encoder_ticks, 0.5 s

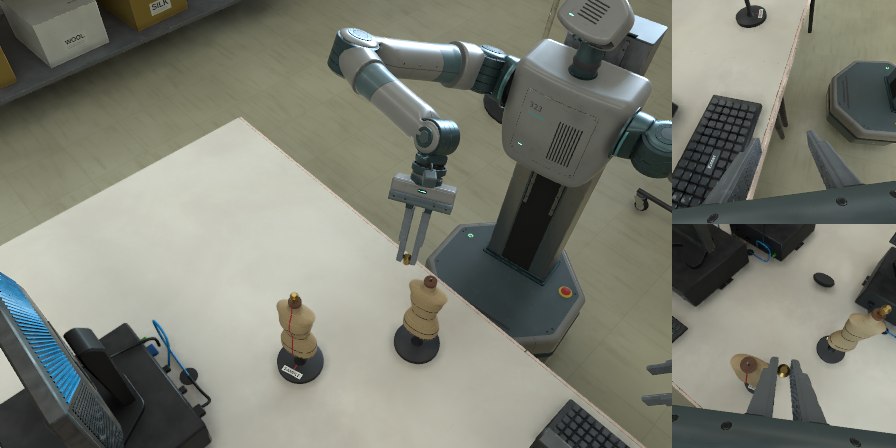R joints 114 28 -96 102 -94 72 56, 688 -46 1060, 49 18 -85, 35 -94 0, 18. L joints 79 88 -84 101 -59 71 -71, 487 489 852, 13 -55 -83, -97 -24 0, 67. Torso joints 589. Base. Camera 1343 307 2048, -49 -41 -77, -65 76 0
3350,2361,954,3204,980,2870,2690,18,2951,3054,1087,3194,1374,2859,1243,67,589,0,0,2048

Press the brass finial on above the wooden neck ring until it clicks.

3353,2348,961,3198,986,2873,2691,1,2951,3054,1087,3194,1374,2859,1243,67,589,0,0,2048
